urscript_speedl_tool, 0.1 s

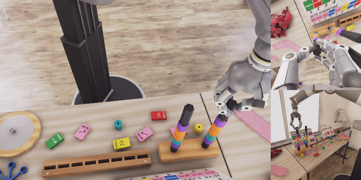R 286 533 345, -1 100 0, -96 0 26, 25, tips 0 -21 176, 30 9 174, 0 27 180, -30 7 174. Base. Camera 896, 0 80 60, 100 0 0

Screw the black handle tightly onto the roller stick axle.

speedl(in_tool([-0.005, 0.014, -0.117, 0.00, 0.00, 0.00]), a=5)
rq_move(195)
set_thumb([0.000, -0.046, 0.011])
set_index([0.000, 0.081, 0.020])
set_middle([0.000, 0.038, 0.010])
set_ring([0.000, 0.101, 0.020])
set_base([0.000, 0.000, 0.00])
